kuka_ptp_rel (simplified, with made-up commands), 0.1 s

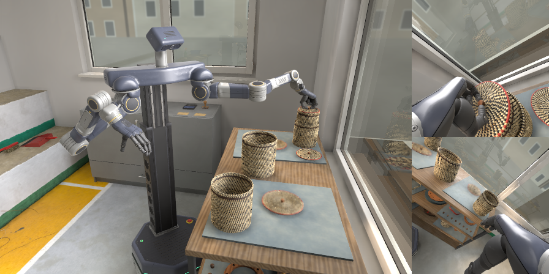R joints 82 64 -50 119 95 -99 -15, 360 -277 262, 2 2 -100, 71 70 3, 96, tips 15 -12 123, 21 106 124, 4 106 125, -13 107 122, -28 104 102. L joints 48 92 82 47 -62 -64 -39, 329 817 237, 3 6 -100, -50 -87 -6, 2, tips 19 -34 106, 19 -57 109, 7 -45 63, -10 -43 56, -22 -42 51. Torso joints 630. Base. Camera 1390 -577 752, -78 48 -39, 53 85 -1

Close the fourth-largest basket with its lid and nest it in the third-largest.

R: PTP_REL {A1 0.03, A2 -0.08, A3 -0.07, A4 0.01, A5 -0.07, A6 0.02, A7 -0.06}
L: PTP_REL {A1 -0.10, A2 -1.62, A3 1.16, A4 0.12, A5 0.88, A6 1.75, A7 -0.97}
L: GRIP(0.3)
